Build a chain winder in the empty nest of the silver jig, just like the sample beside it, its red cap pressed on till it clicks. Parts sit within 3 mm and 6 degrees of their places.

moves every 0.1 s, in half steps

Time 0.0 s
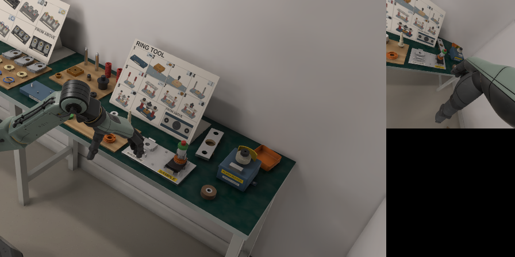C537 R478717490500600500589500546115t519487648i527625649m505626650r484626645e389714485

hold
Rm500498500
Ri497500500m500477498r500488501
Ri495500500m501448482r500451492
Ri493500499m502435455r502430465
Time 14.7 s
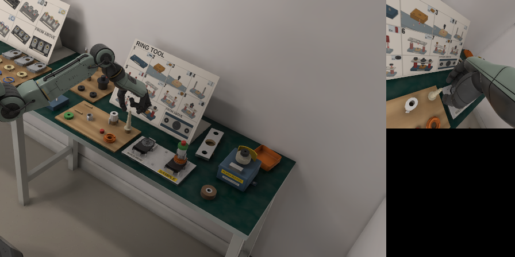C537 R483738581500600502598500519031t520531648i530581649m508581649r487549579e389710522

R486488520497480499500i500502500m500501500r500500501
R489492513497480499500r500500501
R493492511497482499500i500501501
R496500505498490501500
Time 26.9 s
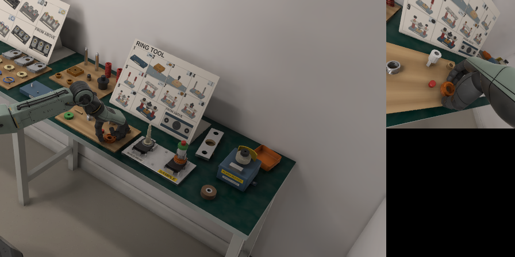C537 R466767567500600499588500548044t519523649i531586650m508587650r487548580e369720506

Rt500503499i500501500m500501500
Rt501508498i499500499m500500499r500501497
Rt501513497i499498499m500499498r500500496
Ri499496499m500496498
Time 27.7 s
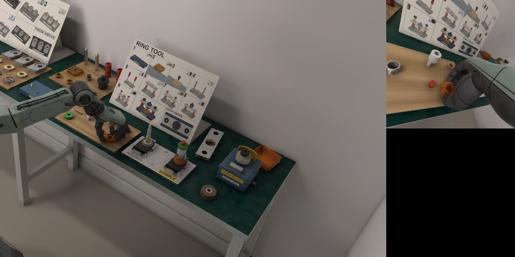C537 R466767568500600499588500548040t519526648i531585649m508585649r487548574e369720506

R500490500i499494499r500501497
R502470499500502500500
R512444500500504500500r500501497
R527422498500506500500
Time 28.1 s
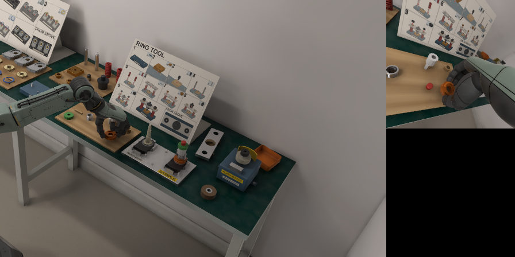C537 R467761567500600499588500547040t519526648i531585649m508585649r487549570e370720507

R549412496500506500500
R566416493500506500500r500501498
R581426491500508500500
R588436491498508501500
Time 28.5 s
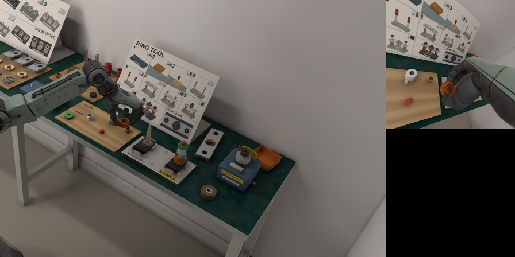C537 R481743566500600500591500542040t519526648i531585649m508585649r487550568e384715512

R591444492498508501500
R588454491500508500500
R573472493502508499500
R551496495502508499500
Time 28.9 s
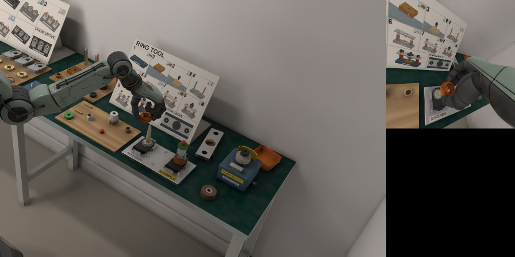C537 R499733565499600500593501536040t519526648i531585649m508585649r487551567e400706517

R528520497499508498500
R509542499499508498500
R500554500501506497500
R498560501501506497500
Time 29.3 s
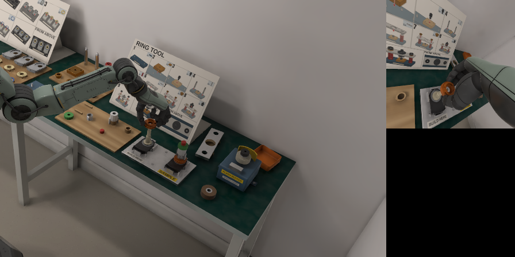C537 R503741564499600500595501531040t519526648i531585649m508585649r487551567e401705517

R498554501
R498546501500504500500
R499530498
R500514500
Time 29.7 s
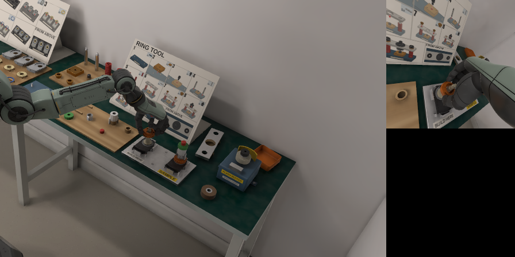C537 R503751564499600500596501528040t519526648i531585649m508585649r487551567e399706516

hold
hold
hold
R499504498501500497500
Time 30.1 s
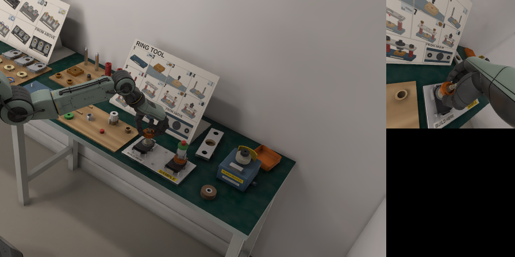C537 R503751564500600500596500528040t519526648i531585649m508585649r487551567e398707516

R499506498
R500508500
R500510500
R500512500
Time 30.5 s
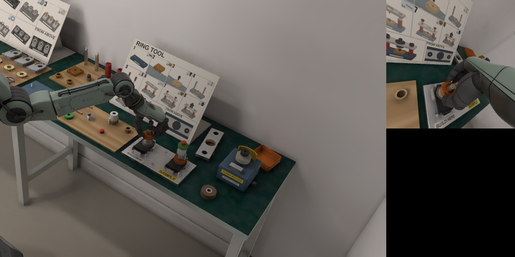C537 R503753564500600500596500528040t519526648i531585649m508585649r487551567e398707516

R500512500
R500510500
R500508500
R500510500
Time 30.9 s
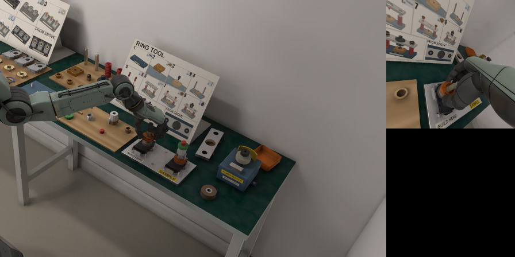C537 R503755564500600500596500528040t519526648i531585649m508585649r487551567e397707516

R500512500
R500510500t500511498i500494499r500501500
R500510500
R499510498
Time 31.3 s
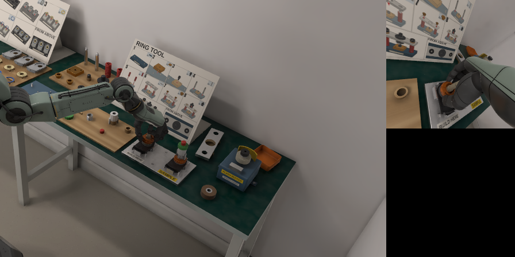C537 R503758564500600500596500528040t519526648i531585649m508585649r487551567e397707516

R499510498
R500510500
R500510500t501508499i499496500m500496499
R500506500t500503500i500499500m500498500
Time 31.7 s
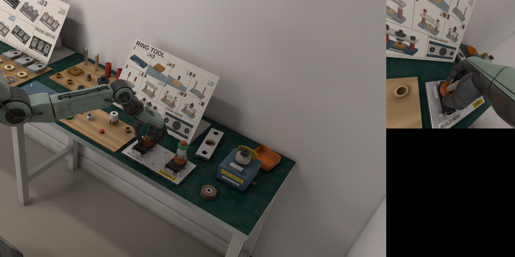C537 R503760564500600500596500528040t519526648i531585650m508585649r487552567e397708516

Rt500499500i500501500m500501500
hold
Rt500499500i500501500m500501500
Ri500501500m500501500
Rt500497500i500503500m500503500
Rt500494500i500506500m500507500r500499503
Rt501495500r500499506
